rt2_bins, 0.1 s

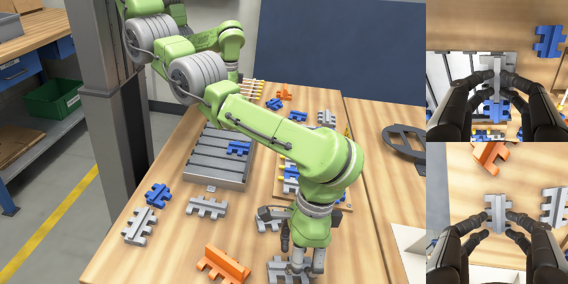R 532 -514 909, 0 0 -100, -20 98 0, 31, tips 18 -23 147, 18 23 146, -18 23 147, -18 -23 147. L 283 38 914, 0 1 -100, 2 100 1, 7, tips 19 11 145, 18 -12 145, -18 -11 145, -18 12 145. Base. Camera 437 -896 1434, -17 80 -58, 97 23 3

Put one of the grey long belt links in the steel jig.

0 127 129 125 128 128 128 197 128 130 128 128 127 128 128 126 128 128 130 128 128 128 128 128 128 128 255 128 130 129 128 126 129 128 126 129 128 130 129 128 128 128
